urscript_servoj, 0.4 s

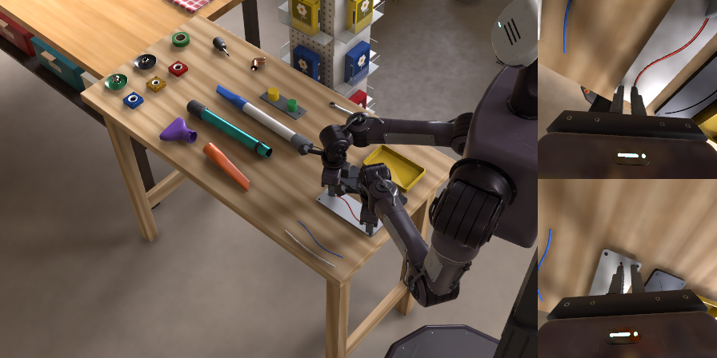R joints 19 2 -14 63 -36 -79 32, 513 -116 871, 0 1 -100, 28 -96 0, 12. L joints 4 -3 -43 79 -6 -84 66, 364 -52 871, 0 0 -100, 28 -96 0, 12. Torso joints 933. Base. Camera -67 1042 2487, 36 -53 -77, -86 -51 -5
servoj([0.3338, 0.0288, -0.2500, 1.1041, -0.6221, -1.3795, 0.5551]) # right
rq_move(228) # right
servoj([0.0733, -0.0505, -0.7521, 1.3831, -0.1060, -1.4718, 1.1441]) # left
rq_move(228) # left
set_torso([0.933])
set_base([0.000, 0.000, 0.0000])

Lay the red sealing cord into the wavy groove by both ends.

servoj([0.3270, 0.0249, -0.2370, 1.1274, -0.6314, -1.3980, 0.5568]) # right
servoj([0.0696, -0.0501, -0.7523, 1.4006, -0.1060, -1.4863, 1.1432]) # left
set_base([0.000, 0.000, 0.0002])
